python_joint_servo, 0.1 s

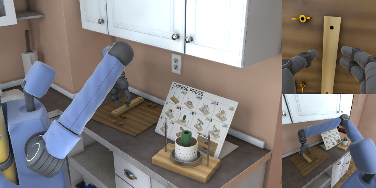R joints 134 -9 -107 91 -63 41 76, 609 318 984, 4 2 -100, -46 89 0, 54, tips 0 -39 177, 15 37 178, -15 37 178. Torso joints 447. Base. Camera 31 -1475 1826, 34 86 -39, 93 -38 -3
arm.servo_j([2.345, -0.155, -1.860, 1.588, -1.107, 0.708, 1.334])
arm.gripper.move(0.054)
arm.move_thumb(0.000, -0.039, 0.177)
arm.move_index(0.015, 0.037, 0.178)
arm.move_middle(-0.015, 0.037, 0.178)
torso.move(0.447)
base.move(0.000, 0.000, 0.000)

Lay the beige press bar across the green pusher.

arm.servo_j([2.340, -0.154, -1.856, 1.592, -1.103, 0.697, 1.340])
arm.gripper.move(0.053)
arm.move_index(0.015, 0.038, 0.178)
